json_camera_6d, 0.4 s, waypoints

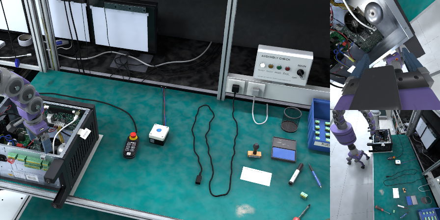R -490 129 1718, 1 75 66, 71 46 -53, 94. Base. Camera 1483, 1 -75 -66
{"arm": {"position": [-0.490, 0.129, 1.718], "rotation": [0.702, -0.479, 0.527, 0.712, 0.460, -0.530], "gripper": 0.094}, "base": [0.000, 0.000, 0.000]}

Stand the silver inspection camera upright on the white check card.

{"arm": {"position": [-0.463, 0.096, 1.748], "rotation": [0.949, -0.265, 0.171, 0.303, 0.612, -0.730], "gripper": 0.094}, "base": [0.000, 0.000, 0.000]}
